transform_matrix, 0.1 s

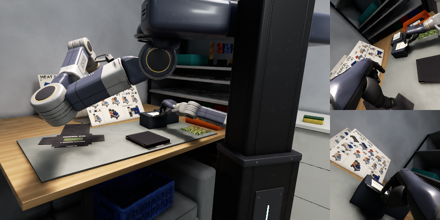R 598 34 94, 68 22 -70, 67 22 71, 0, tips 15 42 123, 16 55 125, 6 44 66, -9 40 59, -21 39 53. L 469 327 221, 14 -10 -99, -80 57 -17, 50, tips 15 -2 125, 15 -92 126, 6 -44 74, -10 -41 66, -22 -39 59. Base. Camera -548 382 363, 93 -30 -20, -30 -95 4
right matrix: -0.309 0.668 0.678 0.598 0.951 0.215 0.221 0.034 0.001 0.713 -0.702 0.094; gripper: 0.000; thumb: 0.015 0.042 0.123; index: 0.016 0.055 0.125; middle: 0.006 0.044 0.066; ring: -0.009 0.040 0.059; little: -0.021 0.039 0.053
left matrix: -0.579 -0.803 0.143 0.469 -0.815 0.571 -0.097 0.327 -0.004 -0.172 -0.985 0.221; gripper: 0.050; thumb: 0.015 -0.002 0.125; index: 0.015 -0.092 0.126; middle: 0.006 -0.044 0.074; ring: -0.010 -0.041 0.066; little: -0.022 -0.039 0.059
base: 0.000 0.000 0.000

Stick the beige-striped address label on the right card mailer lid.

right matrix: -0.309 0.669 0.677 0.598 0.951 0.217 0.220 0.034 0.000 0.711 -0.703 0.093; thumb: 0.016 0.049 0.120; index: 0.018 0.045 0.121; middle: 0.006 0.044 0.064; ring: -0.010 0.040 0.058; little: -0.021 0.040 0.052
left index: 0.015 -0.091 0.126; little: -0.021 -0.039 0.059
